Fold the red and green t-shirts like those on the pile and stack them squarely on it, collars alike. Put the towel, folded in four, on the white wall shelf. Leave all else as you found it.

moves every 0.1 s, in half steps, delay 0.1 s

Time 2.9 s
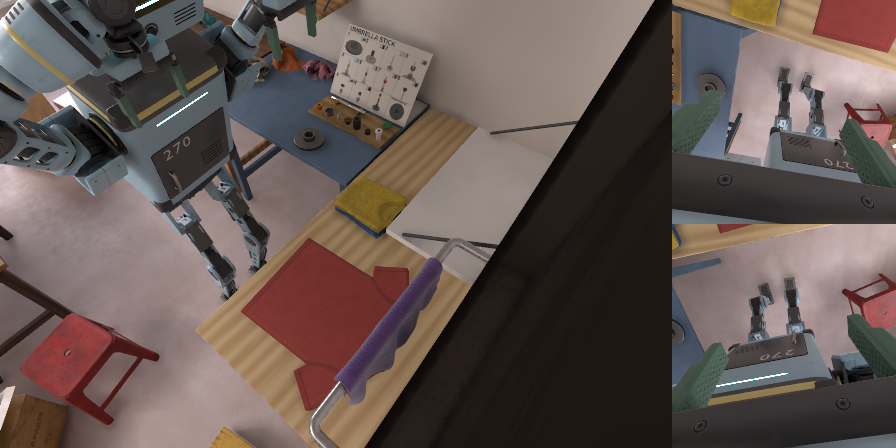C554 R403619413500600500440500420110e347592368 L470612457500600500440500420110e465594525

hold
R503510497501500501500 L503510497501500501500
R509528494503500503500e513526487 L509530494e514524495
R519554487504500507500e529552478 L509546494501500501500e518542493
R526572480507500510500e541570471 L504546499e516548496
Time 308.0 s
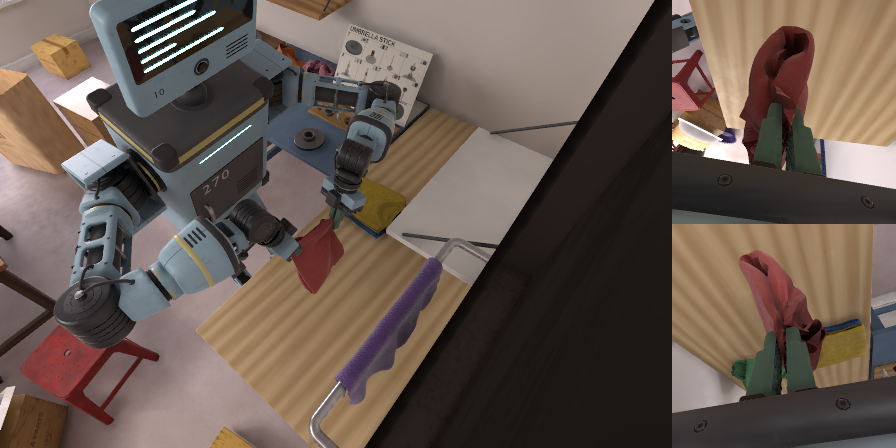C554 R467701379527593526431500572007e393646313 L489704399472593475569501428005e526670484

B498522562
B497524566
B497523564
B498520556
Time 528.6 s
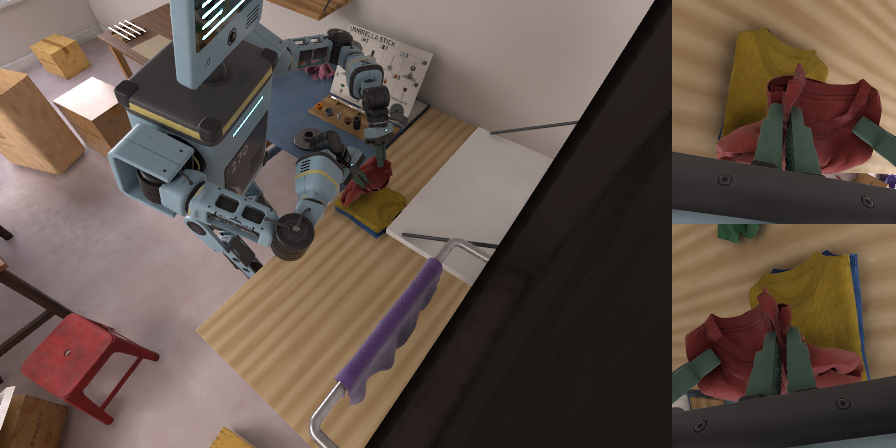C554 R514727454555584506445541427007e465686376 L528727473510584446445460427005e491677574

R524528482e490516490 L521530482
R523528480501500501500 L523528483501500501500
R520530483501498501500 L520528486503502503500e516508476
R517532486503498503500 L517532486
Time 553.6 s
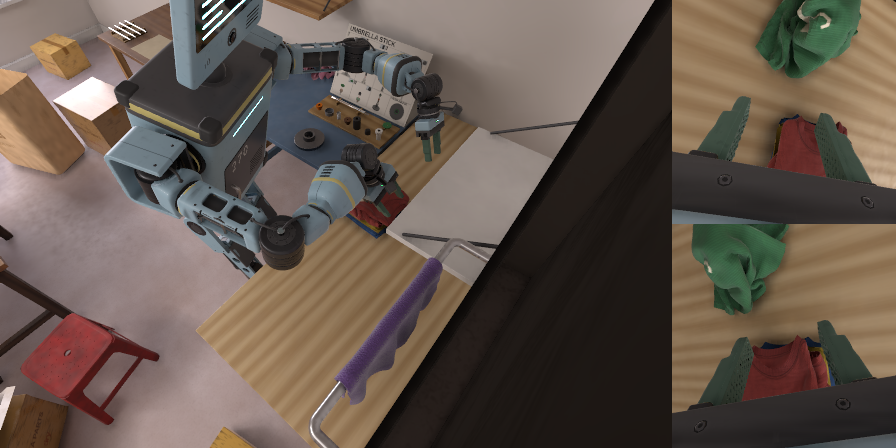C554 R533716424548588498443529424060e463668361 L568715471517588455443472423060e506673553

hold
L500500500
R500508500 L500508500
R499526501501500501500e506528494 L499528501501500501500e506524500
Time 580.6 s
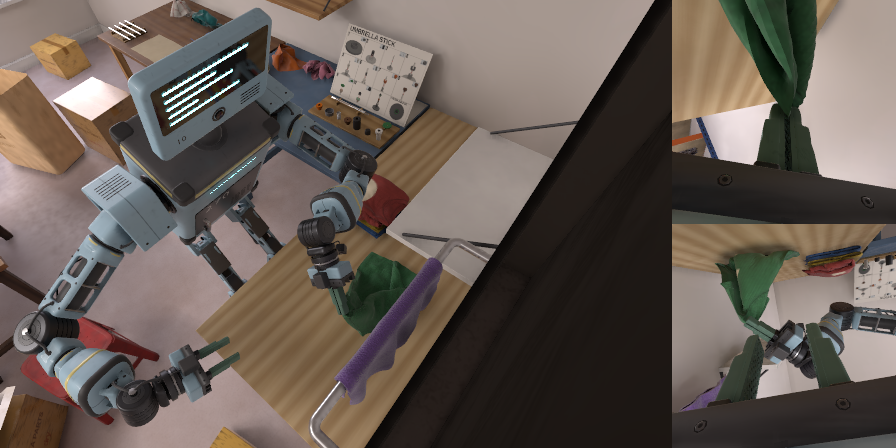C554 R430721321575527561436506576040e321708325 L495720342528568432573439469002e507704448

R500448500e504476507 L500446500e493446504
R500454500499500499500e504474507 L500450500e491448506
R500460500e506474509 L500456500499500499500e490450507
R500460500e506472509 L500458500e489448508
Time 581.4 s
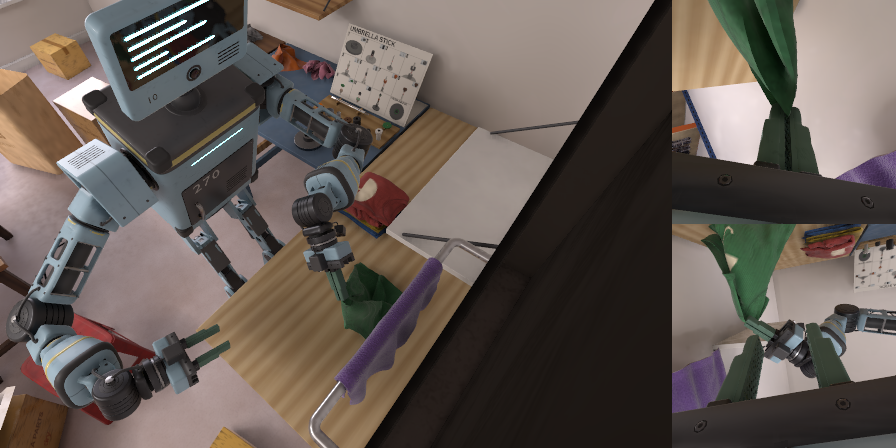C554 R430700321575526561436508576040e323697328 L495699342529567432573438470002e503681451

R500502500503500503500e508492511 L500506500503502503500
R500510500e504502504 L500510500
R500508500e500506500
Re499500499
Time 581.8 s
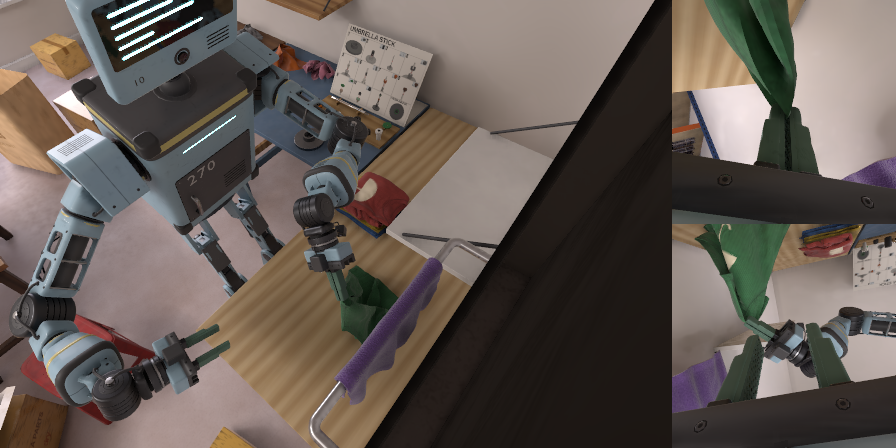C554 R430701322574527561435505576040e325694331 L495701342527569433574440469002e499677452

hold
hold
L500498500
hold
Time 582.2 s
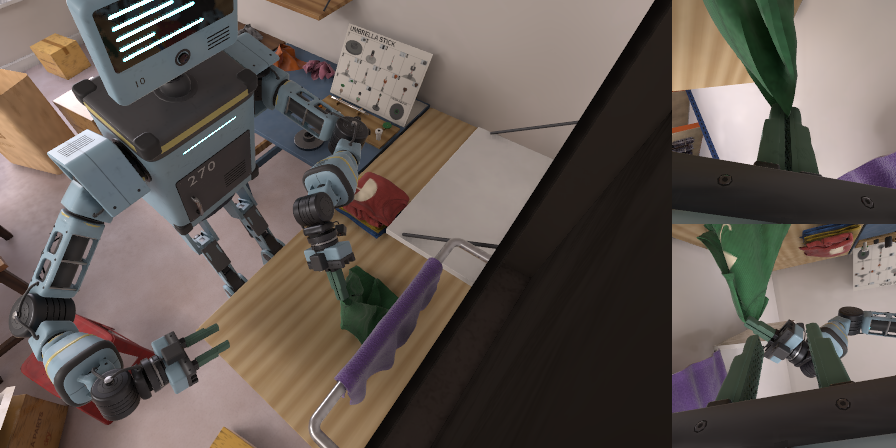C554 R430700322575527561436505576040e325695331 L495700342528568432573439469002e500677452

hold
hold
R514486509500496500500 L496470521501494496500
R528474517503494500500 L492442541501490493500
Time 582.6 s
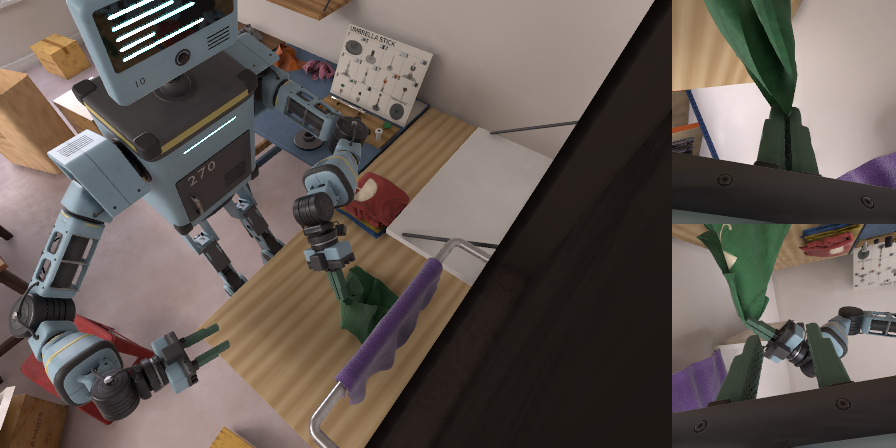C554 R430700322574527561435505576040e325694331 L494699342528568433573439469002e500677452

R534468523504494499500 L492428549500490492500
R532470522504492499500 L492432549501490493500
R532472519503492500500 L492430547501490493500
R530472516503494500500 L494430545501488493500
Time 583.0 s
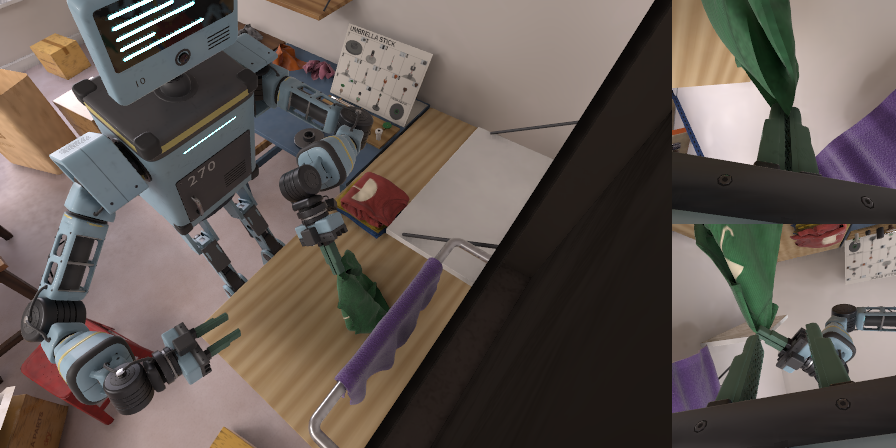C554 R437693326571524566431504572040e332695328 L493684353537567436572435474002e503670455

R528472517503494497500 L495428544499492496500
R525472517503494497500 L494426542497496500500
R525474517504496499500 L497426542496498504500
R525474514503496500500 L497428540494500506500
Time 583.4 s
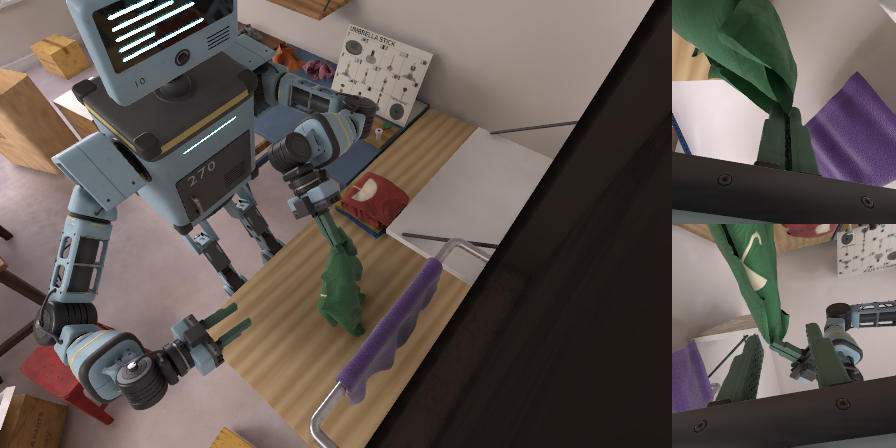C554 R442688329568522570428503570040e339696327 L492671361542565437571433479002e506663458

R525474514501496499500 L497426540493500507500
R524474513503496497500 L497426540493500507500
R522476514 L498424538493502507500
R521476513503496500500 L498424535493502507500
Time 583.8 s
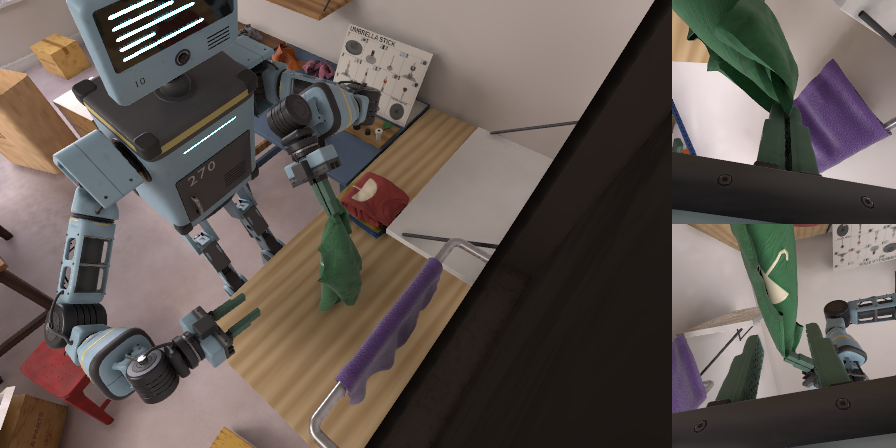C554 R448682333566520572426502567040e345696326 L491653371538564433575436482002e508656463

R521474513504496499500 L500422534493500507500
R518478510 L500428531493500507500
R510488507501498499500 L500456520
R503496503
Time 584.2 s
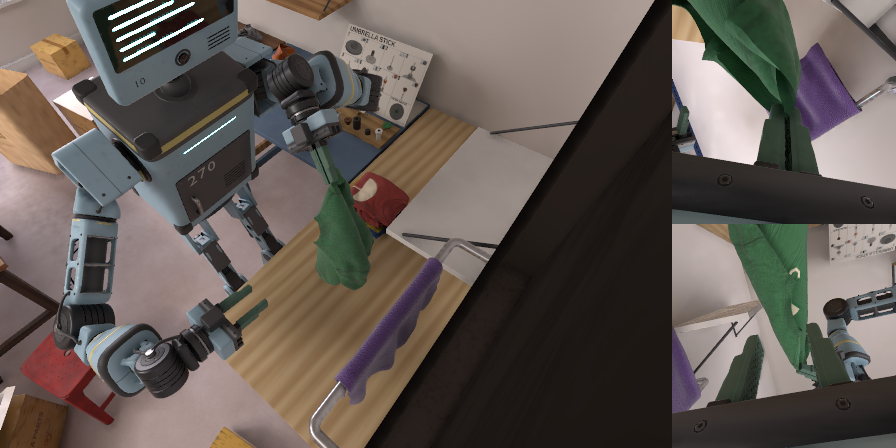C554 R452677336565518574424501566040e351695325 L491637378535562430578439485002e510649467

L500500500
hold
hold
hold
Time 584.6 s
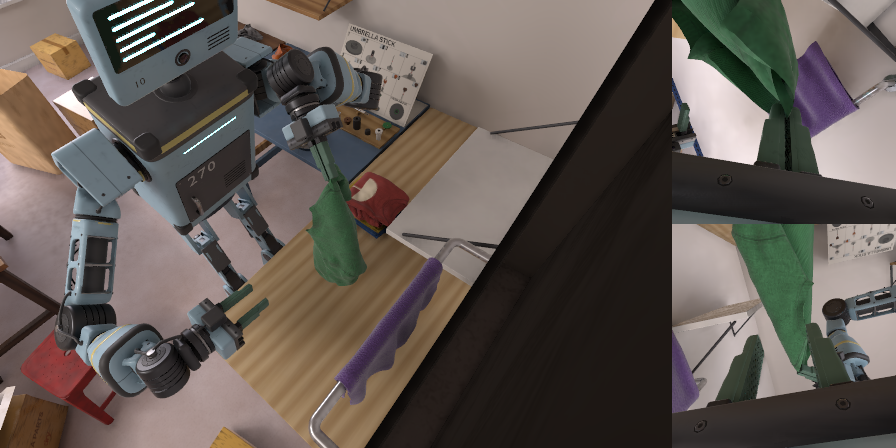C554 R452677336564518575424501565040e352695325 L491637379535562430578439485002e510648467

hold
hold
hold
hold
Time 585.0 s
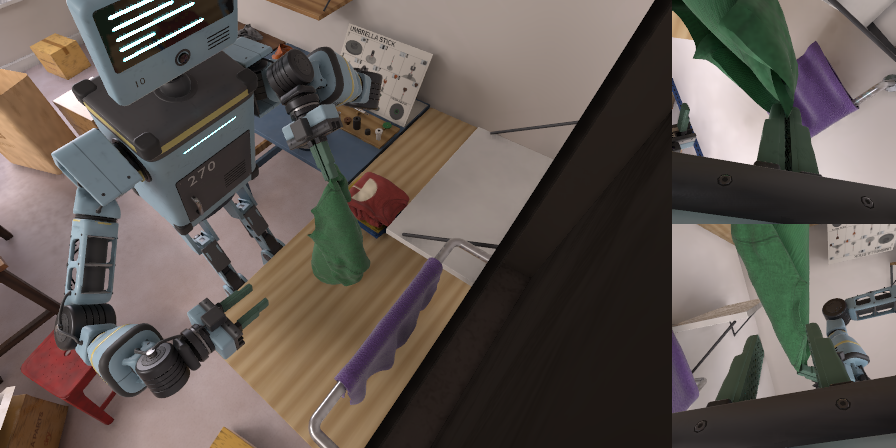C554 R452677336564518575424501565040e352695325 L491637379535562430578439485002e510648467

hold
hold
hold
hold
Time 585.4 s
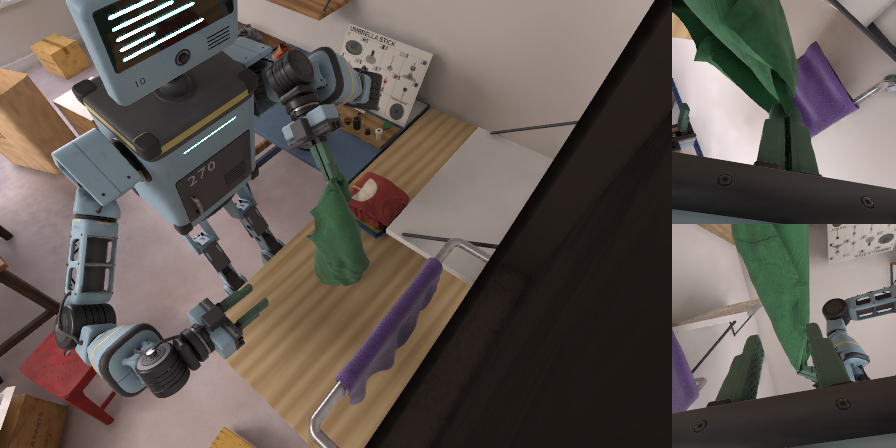C554 R452677336564518575424501565040e352695325 L491637379535562430578439485002e510648467

hold
hold
hold
hold
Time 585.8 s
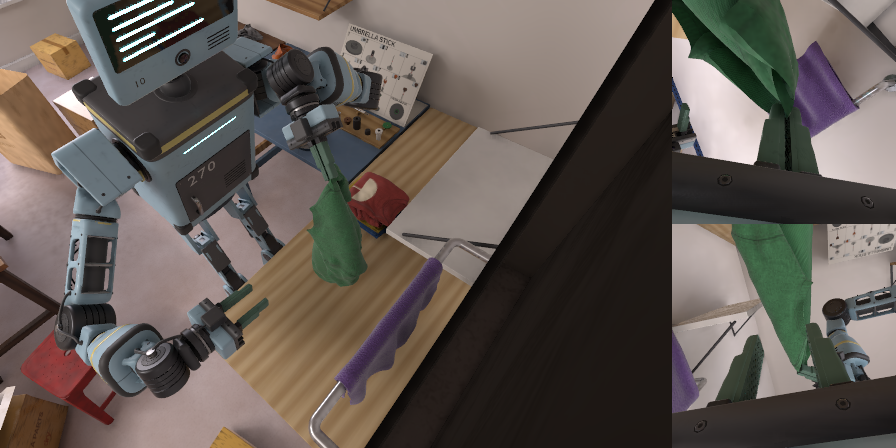C554 R452677336564518575424501565040e352695325 L491637379535562430578439485002e510648467

hold
hold
hold
hold
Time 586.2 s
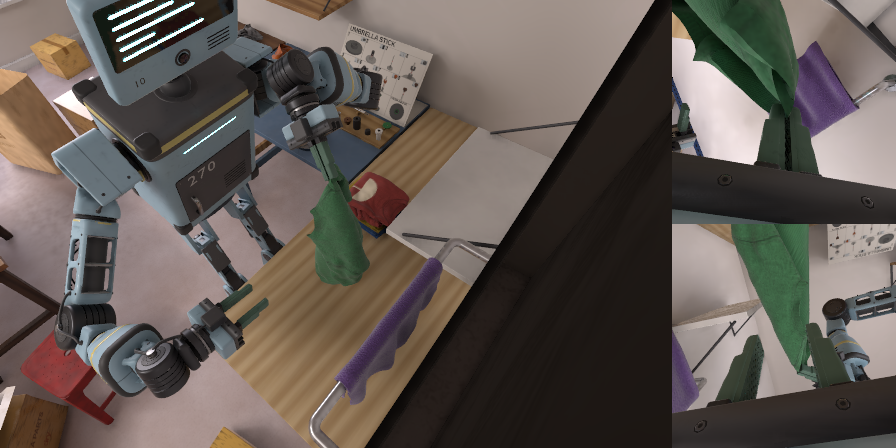C554 R452677336564518575424501565040e352695325 L491637379535562430578439485002e510648467

hold
hold
hold
hold
